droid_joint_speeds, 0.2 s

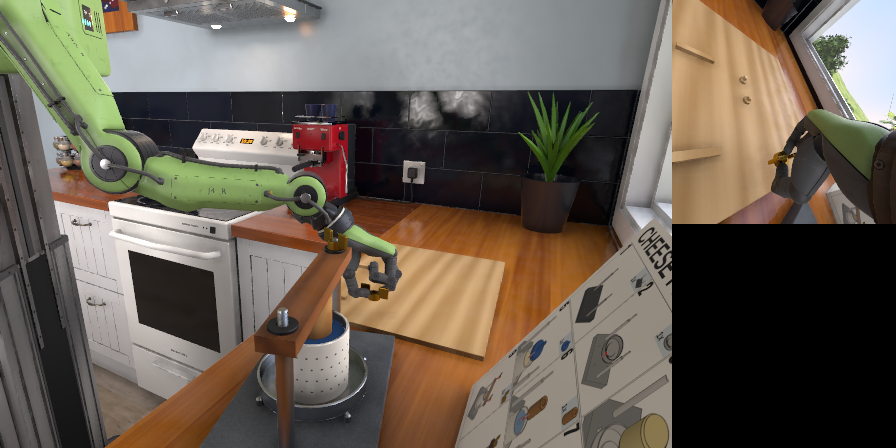R joints 23 4 62 -43 -18, 631 -216 46, 11 -26 -96, 97 23 5, 7, tips 18 30 106, 18 62 109, 6 44 64, -10 42 57. Torso joints 940. Base. Camera 503 -837 373, 9 95 -29, 100 -9 1

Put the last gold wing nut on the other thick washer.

[0.03, 0.13, 0.59, -0.67, 0.20, 1.00, 0.000, 0.000, 0.000, 0.000, 0.000, 0.000, 0.000, 0.005, -0.003, 0.000, 0.006, -0.007, 0.000, 0.000, 0.000, 0.00]
